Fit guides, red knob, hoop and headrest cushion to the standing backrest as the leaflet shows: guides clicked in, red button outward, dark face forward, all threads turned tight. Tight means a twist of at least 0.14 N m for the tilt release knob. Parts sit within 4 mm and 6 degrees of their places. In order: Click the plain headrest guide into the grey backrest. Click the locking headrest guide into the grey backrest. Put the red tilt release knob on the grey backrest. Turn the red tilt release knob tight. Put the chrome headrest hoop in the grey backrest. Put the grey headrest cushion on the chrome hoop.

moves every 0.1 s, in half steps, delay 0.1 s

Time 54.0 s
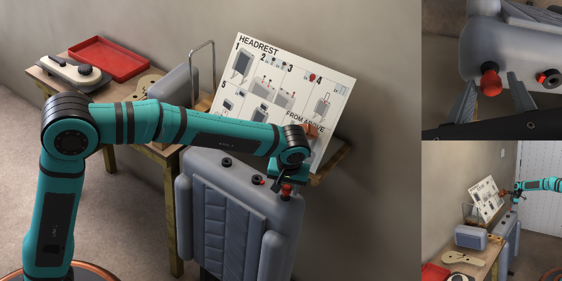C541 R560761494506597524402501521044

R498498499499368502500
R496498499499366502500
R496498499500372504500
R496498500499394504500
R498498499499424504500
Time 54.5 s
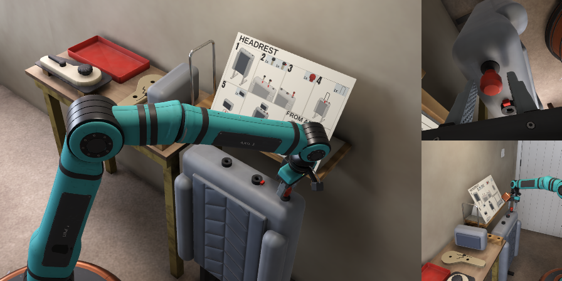C541 R560761494483597517431500428044

R496496499499458502500
hold
hold
hold
R497498501498500499480
hold
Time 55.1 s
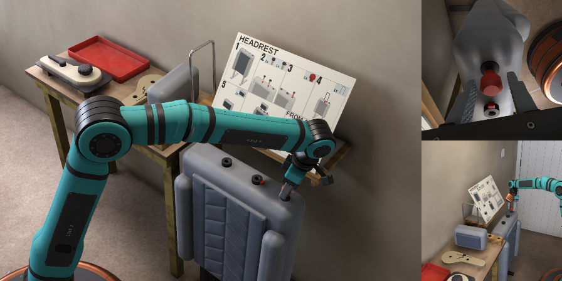C541 R560761494478597512451500413044

R497496501500500500500
hold
R497496501500508500500
R497496501500530500494
R497496501500560500500
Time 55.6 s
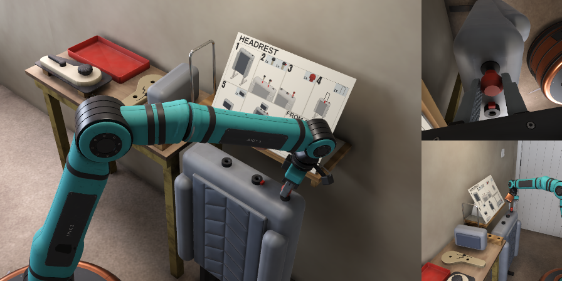C541 R560761494478597512451500413029

R497496501500594500500
R497496501500618500500
R497496501501628498500
R498496499498630499500
R498496499498626499500
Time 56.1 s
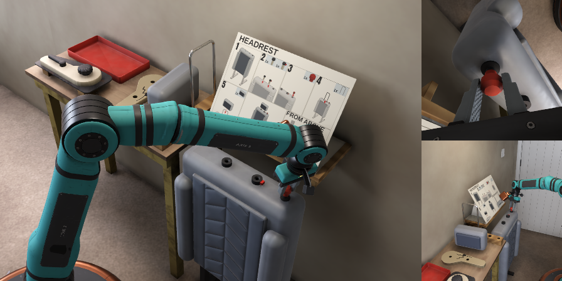C541 R560761494491597523406500466029

R498496499500622500500
R498496499501616498500
R496496499501612498500
R496496499500610500500
R496496499500608500500
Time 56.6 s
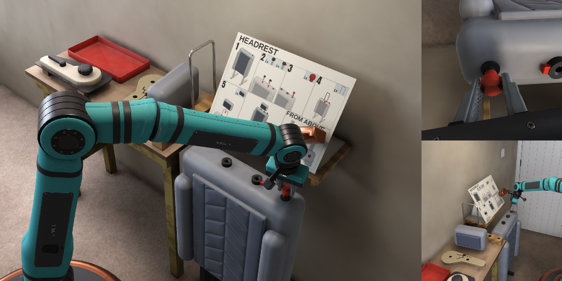C541 R561761494514597520417500556029

R496496499500606500500
R496496500498604499500
R496496500500604500500
R496496500500606500500
R496496500500606500500
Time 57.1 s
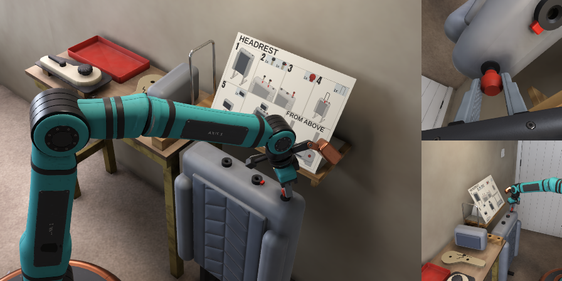C541 R561761494524597503486500599029

R494496500500608500500
R494496500500612500500
R494496500500618500500
R494496500498624499500
R494496500499630497500
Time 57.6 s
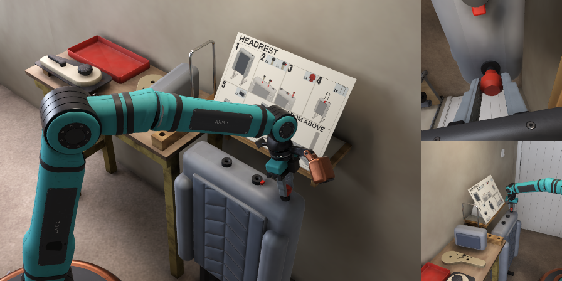C541 R561761493518597483566501575029

R495496502499622497500
R495496502501602498500
R495496502500570500500
R497496503500538500500
hold
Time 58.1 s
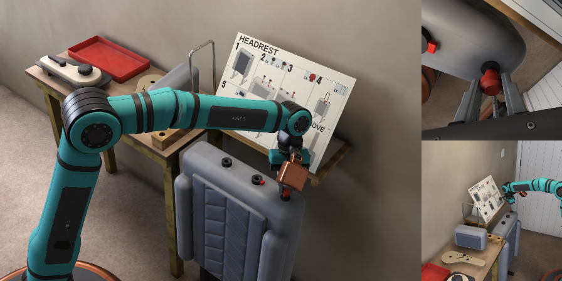C541 R560761493500597474600500500029

hold
hold
R497496503500500500515
hold
hold
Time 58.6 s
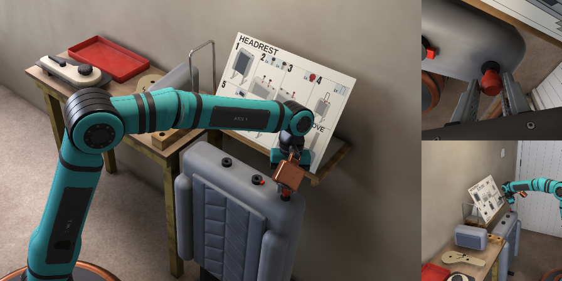C541 R560761493498597474600500494035

hold
R498498499500488500500
R498498499500466500500
R498498499500434500500
R498498499500400500500
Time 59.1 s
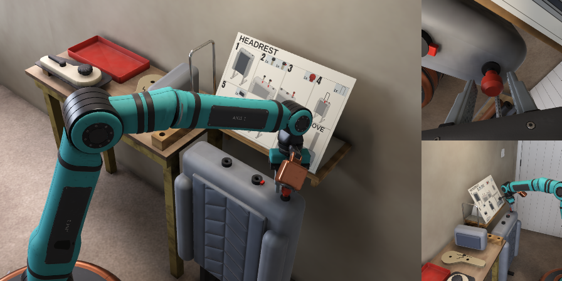C541 R560761494501597474600501506044

R498498499500380500500
R500496500501374498500
R499496502503376499500
R499496502503382499500
R497498501501388498500
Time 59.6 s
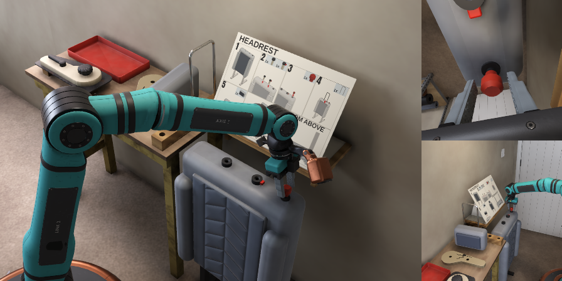C541 R561761494518597483564501577044

R498496499501392498500
R498498499501394498500
R500496500503394499500
R499498502502396501500
R497496501502396501500
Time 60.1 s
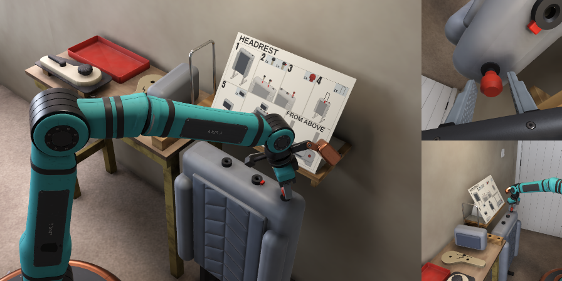C541 R561761494524597505474501597044

R497498501502396501500
R497496501502394501500
R497496501502392501500
R497498501502388501500
R498498499502384501500
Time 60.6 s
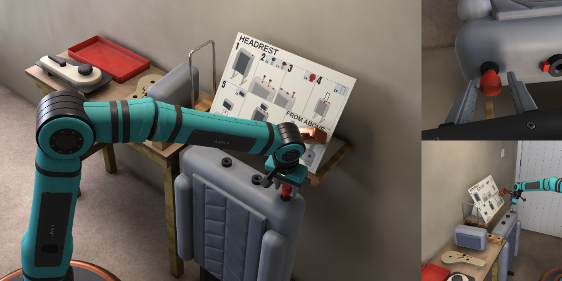C541 R560761494512597521411501546044

R497498501501378503500
R497496501499372502500
R496498500499368502500
R496498499499366502500
R496498499501382503500
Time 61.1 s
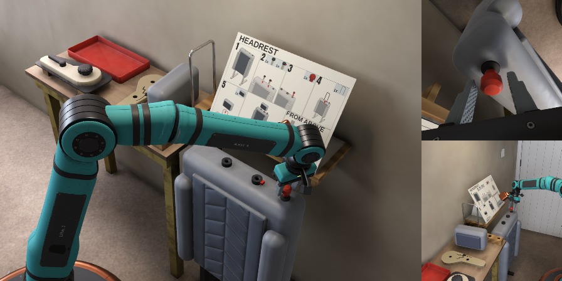C541 R560761494489597521412501452044

R498498499499406504500
R498498499499442504500
R496498500497472501500
hold
R497496501
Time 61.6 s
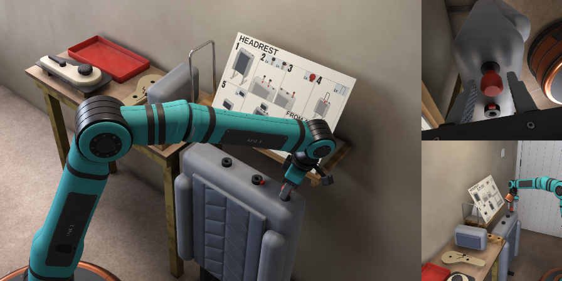C541 R560761494478597512451500413044

hold
hold
hold
R498496499500500500480
hold
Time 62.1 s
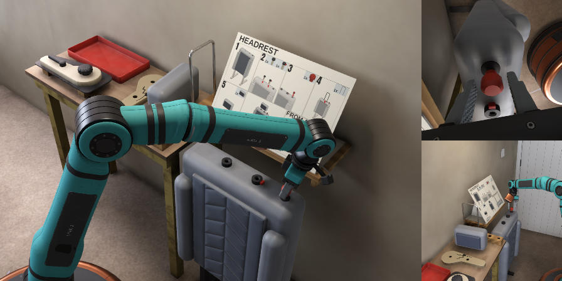C541 R560761494478597512451499413044

hold
hold
R497498501500508500500
R497498501500530500494
R497498501500558500500
R497498501500592500500
